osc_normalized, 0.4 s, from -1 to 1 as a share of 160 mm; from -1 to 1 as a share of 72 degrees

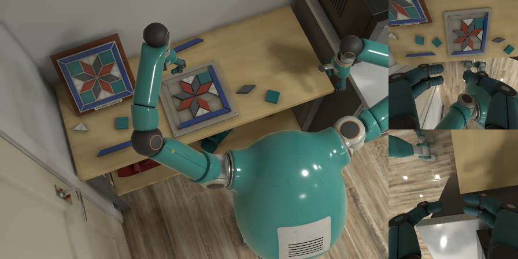R 340 -278 149, -1 0 -100, 100 1 -1, 35, tips 0 -27 129, 12 25 131, -12 25 131. L 395 330 369, 0 0 -100, 0 -100 0, 32, tips 0 25 129, 12 -24 131, -12 -24 131. Base. Camera -320 305 1649, 37 -2 -93, -21 -98 -6

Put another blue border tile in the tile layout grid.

[0.000, 0.000, 0.000, 0.000, 0.000, 0.000, 0.45, 0.000, 0.000, 0.000, 0.000, 0.000, 0.000, 0.000, 0.000, 0.000, -0.008, 0.089, -0.018, 0.006, -0.009, 0.023, 0.49, 0.000, 0.000, 0.000, 0.000, 0.000, 0.000, 0.000, 0.000, 0.000, 0.000, 0.000, 0.000]
